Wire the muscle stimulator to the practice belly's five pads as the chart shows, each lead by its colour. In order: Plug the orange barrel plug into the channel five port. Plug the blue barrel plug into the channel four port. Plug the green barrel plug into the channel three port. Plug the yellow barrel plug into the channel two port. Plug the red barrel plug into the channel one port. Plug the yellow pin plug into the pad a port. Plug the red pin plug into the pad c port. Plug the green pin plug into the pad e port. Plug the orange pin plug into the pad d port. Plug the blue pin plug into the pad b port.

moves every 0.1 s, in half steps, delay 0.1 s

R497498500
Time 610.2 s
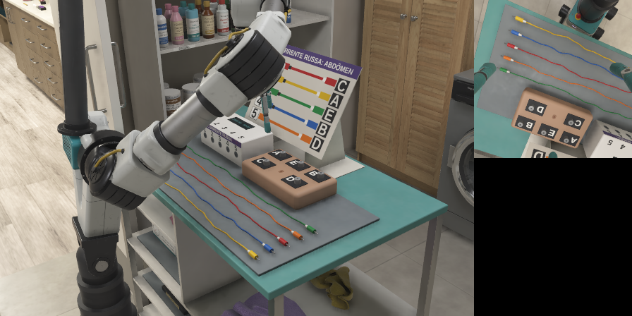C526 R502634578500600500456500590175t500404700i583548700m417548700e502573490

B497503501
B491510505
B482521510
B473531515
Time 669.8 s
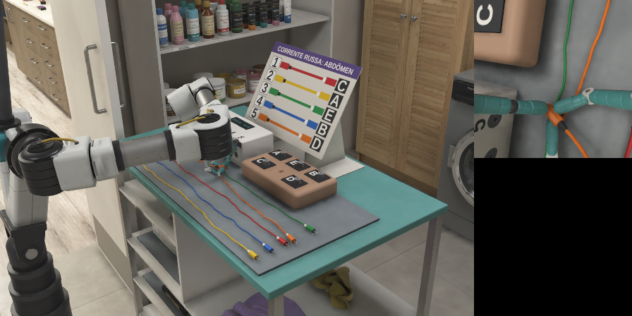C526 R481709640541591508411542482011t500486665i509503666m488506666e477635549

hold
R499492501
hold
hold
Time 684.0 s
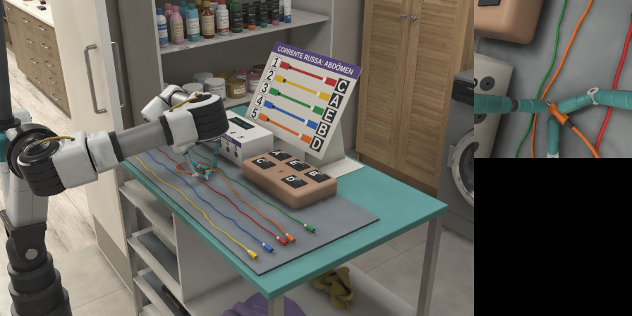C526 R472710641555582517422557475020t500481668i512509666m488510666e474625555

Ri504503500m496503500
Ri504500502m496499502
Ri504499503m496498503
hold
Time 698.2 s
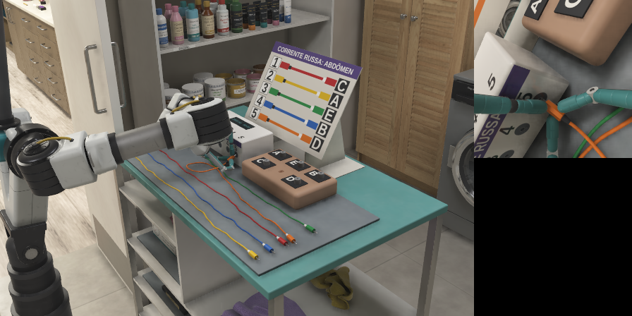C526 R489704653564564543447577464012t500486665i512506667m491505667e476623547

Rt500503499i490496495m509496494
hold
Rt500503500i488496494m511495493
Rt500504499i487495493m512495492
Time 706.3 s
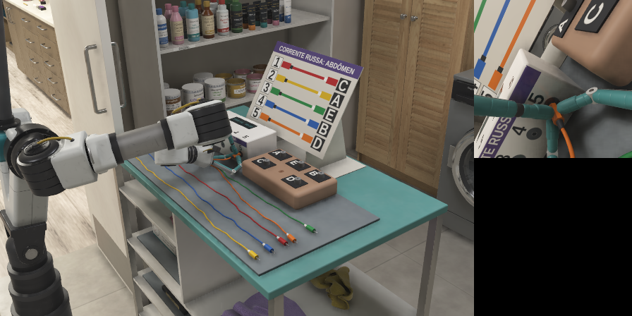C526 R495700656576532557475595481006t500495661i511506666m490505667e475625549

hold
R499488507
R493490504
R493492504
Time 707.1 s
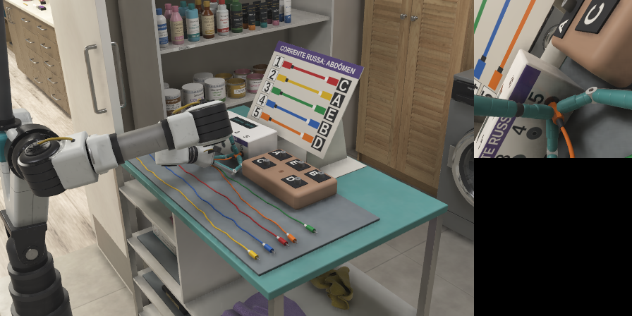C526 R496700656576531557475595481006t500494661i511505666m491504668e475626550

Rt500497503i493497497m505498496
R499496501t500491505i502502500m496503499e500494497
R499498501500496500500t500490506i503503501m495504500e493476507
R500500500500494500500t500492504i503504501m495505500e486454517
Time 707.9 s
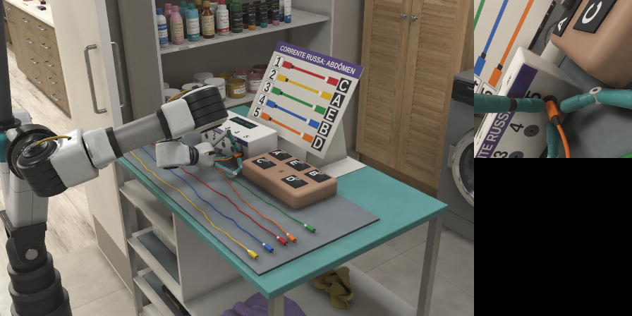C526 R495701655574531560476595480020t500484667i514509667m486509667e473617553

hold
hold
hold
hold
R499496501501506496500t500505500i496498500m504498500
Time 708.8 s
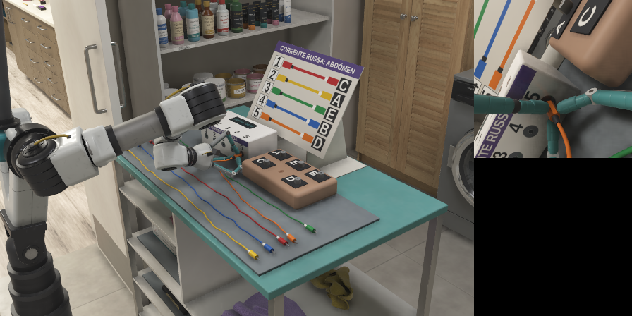C526 R495701654577529556477596483011t500488667i510506667m489507667e472618557

Rt500510494i489493493m512493493
R501496501499494501500t500514492i485492490m517491490
R501496501497488503500
R501494499497488503500i486492491m515491491
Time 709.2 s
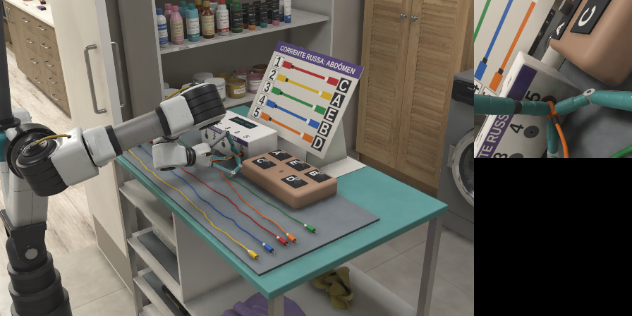C526 R495700655577529557477596482007t500491665i508505666m490506666e472617555

R500496500t500512493i485491490m516490490
Rt500511494i486491491m515491491
hold
Rt500513492i484490489m517489489
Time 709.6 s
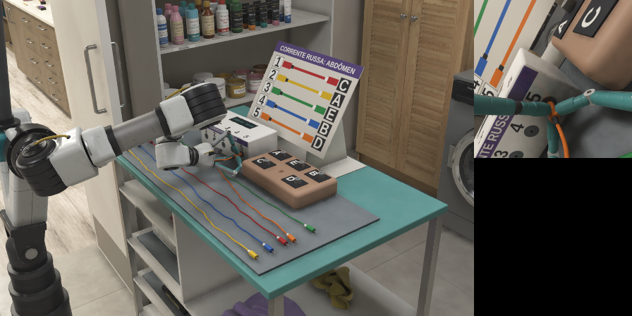C526 R495700654574530560477595480007t500491665i508505666m491506666e472616553

Rt500515491i482489488m519488488
R500496503t500516490i480488486m521487486
R504496504
R507494507
R513494510t500516490
R514494511500500500500
hold
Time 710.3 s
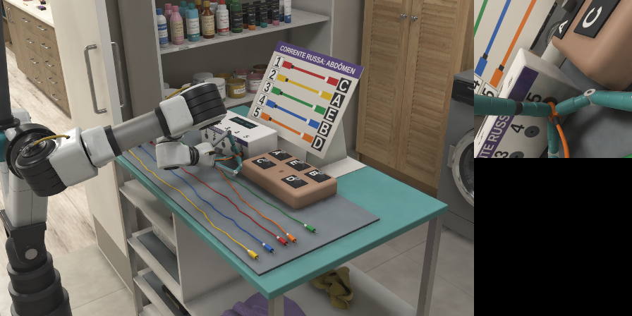C526 R495700655574531560476595480007t500492664i508506666m490507666e472616553

R510496510
R507498507
R506498506
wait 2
R499502510501496499500e469450548
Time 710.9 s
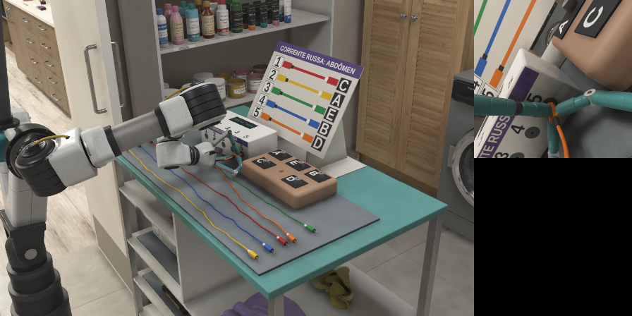C526 R496700655574531560476595480007t500492664i508506666m490507666e472616553

R503500506503494494500e436408586
R508498508503494494500e436412583
R514496508e459450549
R517496511e484484518
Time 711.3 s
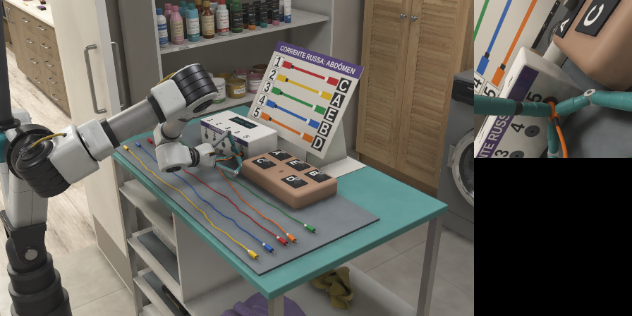C526 R495700655573529562478596481007t500492664i508506666m490506666e465606563

R518496513
R518496513
R518496513
hold
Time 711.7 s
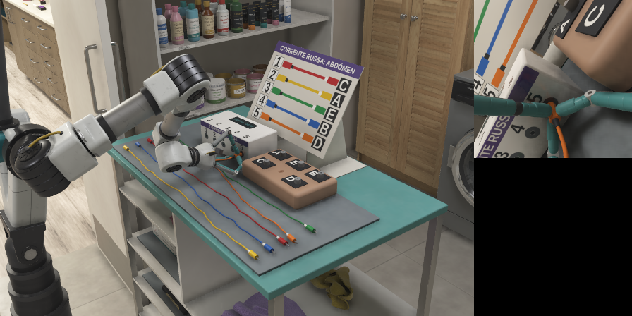C526 R496700655574529561478596481007t500492664i508506665m490506666e463604566

R517498511
R513498507
R508498506
hold
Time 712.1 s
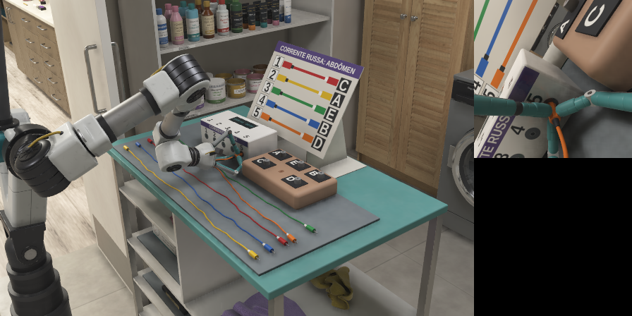C526 R496700655574529560478596482007t500492664i508506665m490506666e463604566

hold
R508496506
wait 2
R510496504501496499500
R510498504500498500500
R513498507
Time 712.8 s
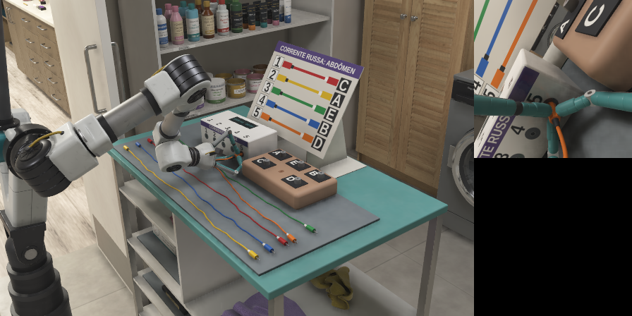C526 R496700655574529560477596482007t500492664i508506665m490506666e463604566

R517498508e513512484
R518498510e517518480
R521498513e523524475
hold
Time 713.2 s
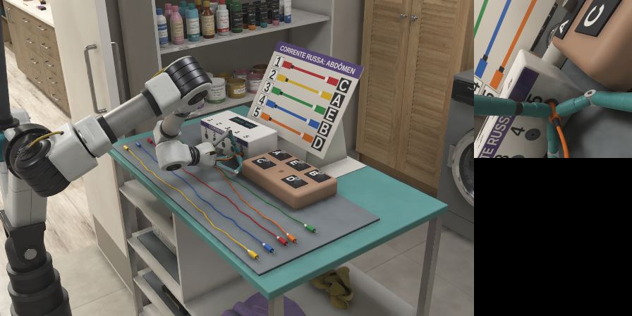C526 R496700656575530559477595482007t500492664i508506665m490506666e464606564

R520498511
R513498507
R506498503
R504498501
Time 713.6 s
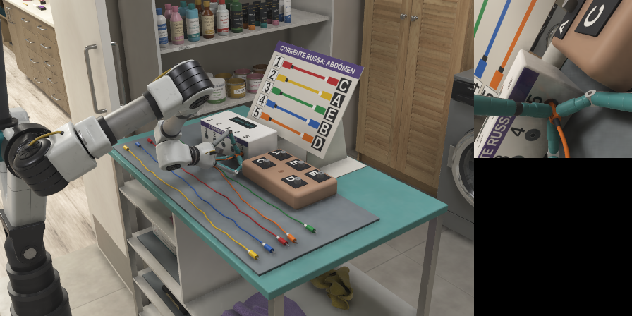C526 R496700656575530559477595482007t500492664i508506665m490506666e465607563

hold
hold
R504496501500496497500
hold
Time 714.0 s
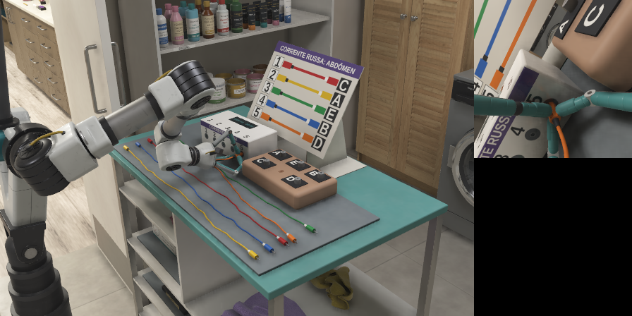C526 R496700656575530560477596482007t500492664i508506666m490506666e466607563

hold
hold
R501498501500498500500t500513492i483488488m519488487
R499498501500500500500t500505497i491493494m511493493
Rt500496502i502500500m500499499
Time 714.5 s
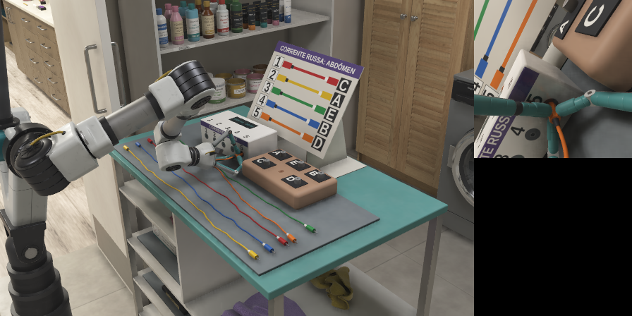C526 R496700656575529559477596482007t500492664i508506666m490506666e466607563

R497496500t500492503i506502502m496502501
R497496500497500503500t500492503i507503502
R497498500493500507500i507503502m496502501
R497500497490502510500t500499501i506502502m499501501
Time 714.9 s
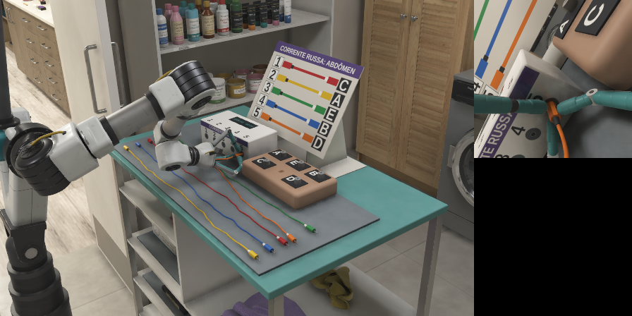C526 R496700656575530559476595482018t500483667i512508667m487508667e465606563

R496500496489502511500t500501500e493478493
hold
R494498497
Ri503500501
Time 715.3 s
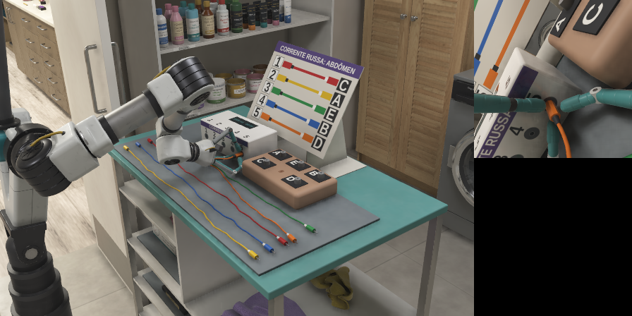C526 R496701655574537557471593477020t500484668i515509668m486508668e464603562

hold
Ri502499500
Ri501499500
Rt500505500i496497500m504497500
Ri495497500
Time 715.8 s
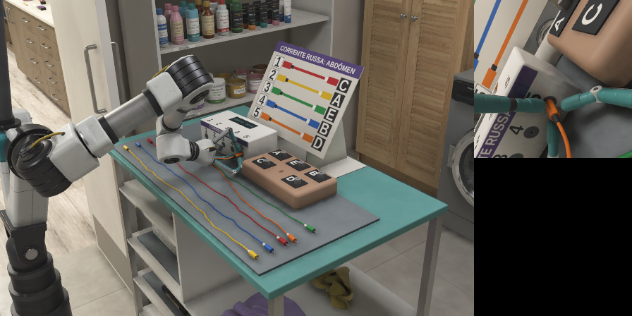C526 R495701655574537556470593477021t500484668i515509668m486508668e464603562

Rt500505500i495497499m504497500
Rt500501500i495498499m505497500
Rt500499500i499500500m500500499
Rt500508496i491495495m509495495
R499498501t500515490i483491488m516491488
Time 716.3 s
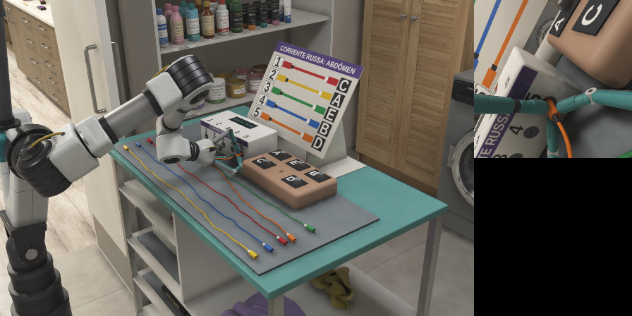C526 R495701655574538556470593477011t500488668i511506668m490506669e464603562

Rt500520486i478487483m523487483
R497498500500496500500t500518488
R499498499501492499500i479488485m521487485e516512476
R503498500503490497500e521518467
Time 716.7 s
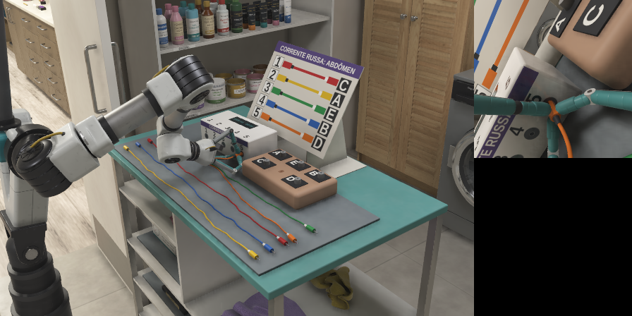C526 R496701655573537557471593477007t500491665i509505667m491505667e464603562

R507500504e523524469
R513498507501496499500e518524479
R517498511
R518500513
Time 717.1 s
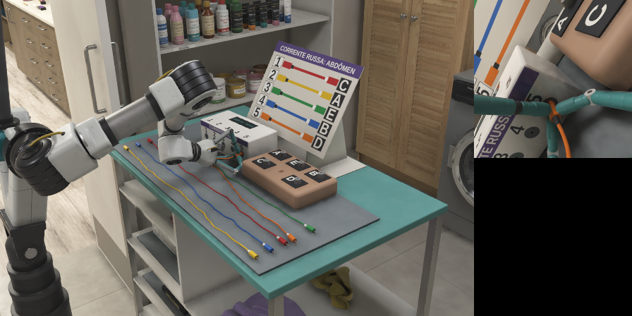C526 R496700655572537559472593476007t500491665i509506666m491505667e467606558

hold
R513500507
R504500501
R499500499
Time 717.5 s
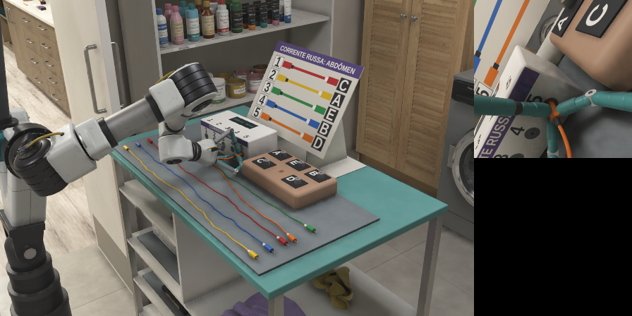C526 R496700656572537559472593476007t500492664i508507666m491505667e468607558

hold
hold
hold
Rt500516490i480487486m522488485
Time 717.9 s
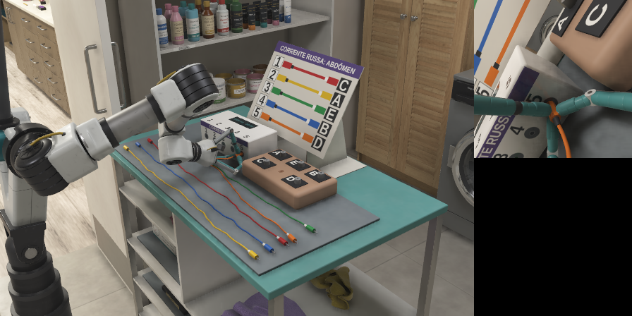C526 R496700656572537559472593476007t500491665i508506666m491505667e468607557

Rt500510494i486491491m515492490
Rt500498500i499498498m502499497
Rt500489503i509504501m492505501
Rt500488503i510505501m491506501
Rt500489502i512506502m491506501
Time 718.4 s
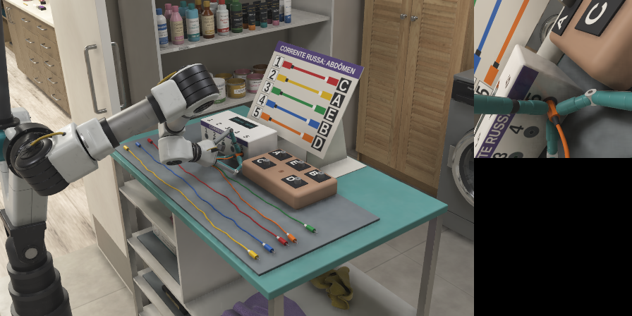C526 R496701656571537560472593476015t500484667i510507666m487507667e468607557

Rt500497500i511505502m496502500
Ri511505502m499500500
R503498494t500502500i511504502m501499500
R501498493i511504503
R499498490i511504503
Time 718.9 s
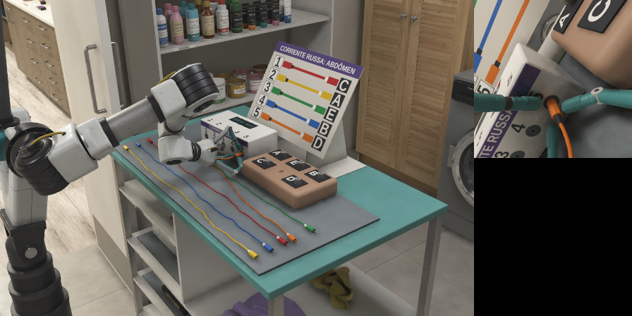C526 R495701656571536560472593477027t500479667i515510666m481510667e468607557

R492494483i511503503
R482486476e499486487
R470470470i510502502e496472479
R462458470497496500500i508501502e489456477
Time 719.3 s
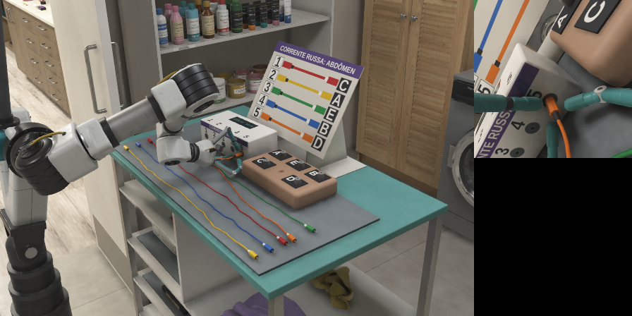C526 R493700654571536560472593477031t500479667i520513668m482510667e468605556

R453454482490490504500i506499501
R446460497482486510500i496498499
R443474514475480514500i492498498e482452476
R443486528469476517500e486462477
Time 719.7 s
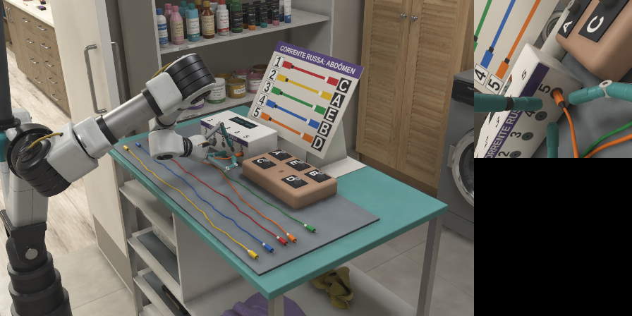C526 R487694651568540561471591472034t500479667i526512669m482510667e466598553

R443492537465474518500i496499499e483464486
R442494538465472518500e482468496
R439494541463472517500e484474501
R438496542463472517500e492490508
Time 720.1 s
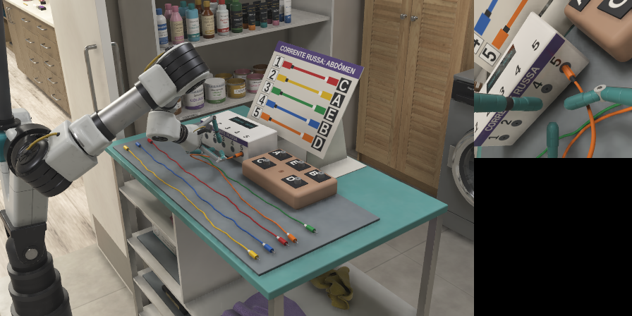C526 R476694656553560560468580449029t500479667i519511667m482510667e461591551

R436496544463472517500e499504513
R438498545465470516500
R435498545465468513500
R434498547466468511500
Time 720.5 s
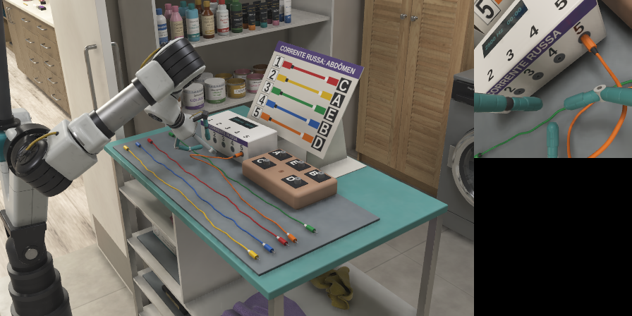C526 R467695662541574553471566431029t500479667i519511667m482510667e460590554

R429500548466466511500
R428502549467466510500
R424504551470464507500
R421504551472462506500
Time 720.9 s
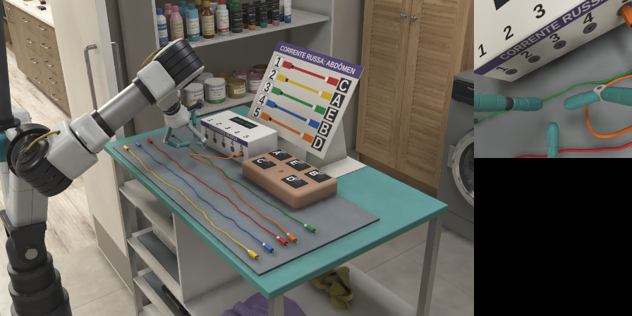C526 R453696670525587543483547413029t500479667i519511667m482510667e459595564

R417504552476460504500
R415504554479458504500
R412506554484456504500
R411506555489456503500e480538559
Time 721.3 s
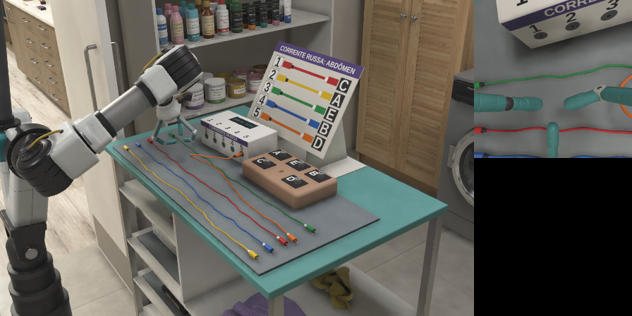C526 R441697677516592535500535406029t500479667i519511667m482510667e457600573

R409508557493454504500e480540557
R408506558497454506500
R409508557501454510500
R412510554504454513500
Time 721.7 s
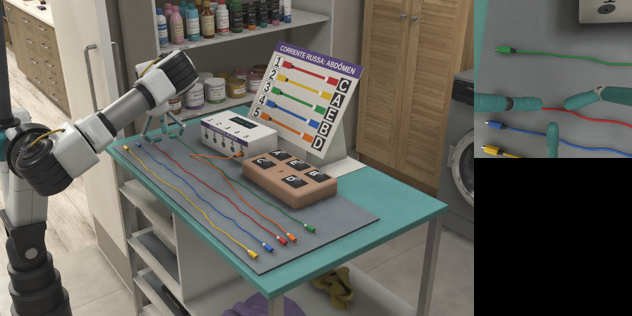C526 R426699686505595532524530408029t500479667i519511667m482510667e453606583

R418514548507456516500
R422518544508458517500
R431524538508462517500
R441526534508468517500
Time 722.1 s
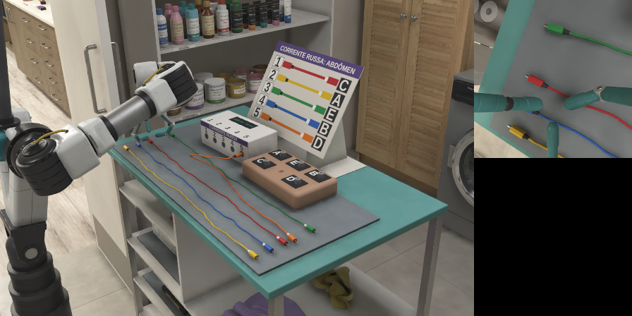C526 R411701694489594533544535417029t500479667i519511667m482510667e452616589

R456522524507476513500
R470514516
R484506507503494503500
R492502503501498501500
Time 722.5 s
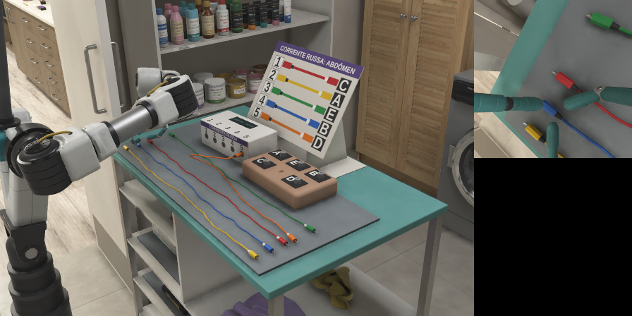C526 R402705699476591534553542426029t500479667i519511667m482510667e452626592

hold
hold
R499498499
hold
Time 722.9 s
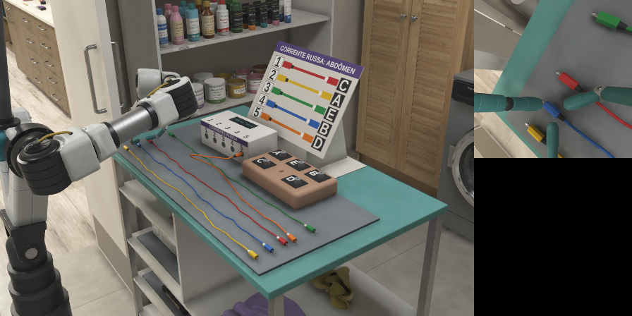C526 R402705699475591534553542427029t500479667i519511667m482510667e452627592

R494502497
R489506497500502500500
R484516496500504500500
R482522496
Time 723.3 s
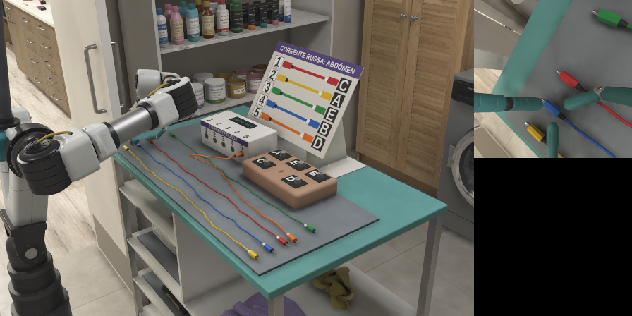C526 R401706699475591535553542426029t500479667i519511667m482510667e452627592

R484528496500504500500
R489528497
R493524499
R494516500
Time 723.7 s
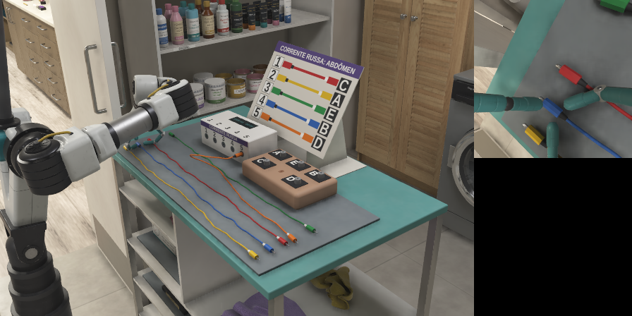C526 R399710698476591535551542425029t500479667i519511667m482510667e452628593

R496510501
R497506500
Rm500501501
Ri499500501
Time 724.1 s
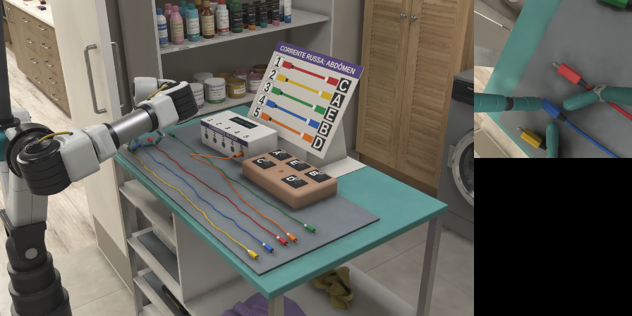C526 R399712698476591535551543425028t500479667i519510666m482509667e452629593

Ri499500502
hold
Ri499501502
Rt500502500i499500501m502501501
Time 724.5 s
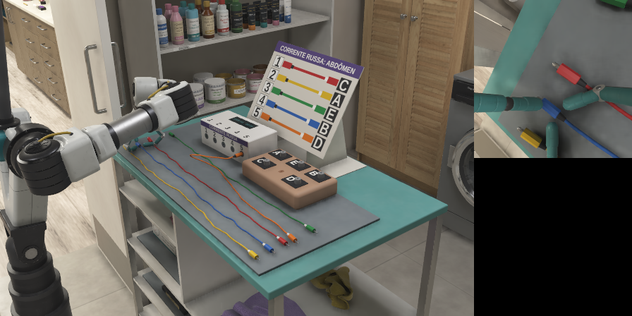C526 R399712698476591535551542425028t500479667i518510667m482509667e452629593

Rt500505500i496498501m505499501
Rt500505500
Rt500500499i496498500m505498500
Rt500499500i495498500m505497500
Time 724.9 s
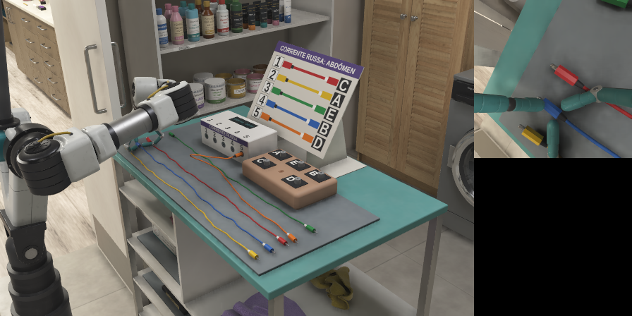C526 R399712698476591535551542425022t500482668i515508668m485509668e452629593

Ri495498500
Ri495498500
Ri495498500m505498500
Ri495498500
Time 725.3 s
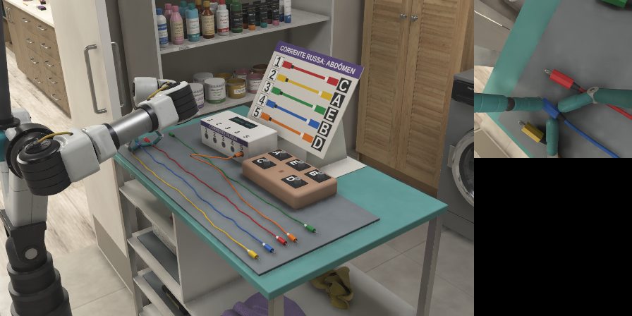C526 R399712698476591535551542425019t500480668i512506668m487507668e452629593

Ri495498500m505498500
Ri499500500m505498500
Rt500503498i496499498m504499498
Rt500506497i493497496m507498496
